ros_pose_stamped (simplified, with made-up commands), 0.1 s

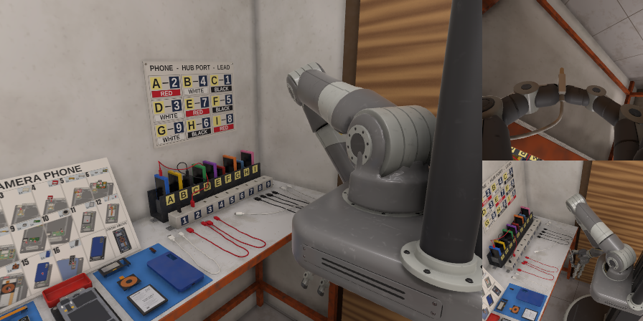R 349 -222 700, 68 6 -73, -51 75 -42, 2, tips 0 -15 157, 30 126 155, 0 10 159, -30 126 156. Base. Camera -108 535 1267, 68 -68 -27, -72 -70 -4
pose: {position: {x: 0.3493, y: -0.2223, z: 0.6999}, orientation: {x: -0.337, y: 0.866, z: -0.102, w: 0.356}}
gripper: {position: 0.0015}
thumb: {thumb_x: 0.0000, thumb_y: -0.0147, thumb_z: 0.1568}
index: {index_x: 0.0303, index_y: 0.1263, index_z: 0.1555}
middle: {middle_x: 0.0000, middle_y: 0.0101, middle_z: 0.1591}
ring: {ring_x: -0.0303, ring_y: 0.1262, ring_z: 0.1556}
base: {forward: 0.0000, left: 0.0000, turn_left: 0.000}

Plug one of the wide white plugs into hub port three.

pose: {position: {x: 0.3494, y: -0.2224, z: 0.7268}, orientation: {x: -0.337, y: 0.866, z: -0.102, w: 0.356}}
gripper: {position: 0.0000}
thumb: {thumb_x: 0.0000, thumb_y: -0.0033, thumb_z: 0.1498}
index: {index_x: 0.0303, index_y: 0.1261, index_z: 0.1558}
middle: {middle_x: 0.0000, middle_y: -0.0094, middle_z: 0.1460}
ring: {ring_x: -0.0303, ring_y: 0.1260, ring_z: 0.1559}
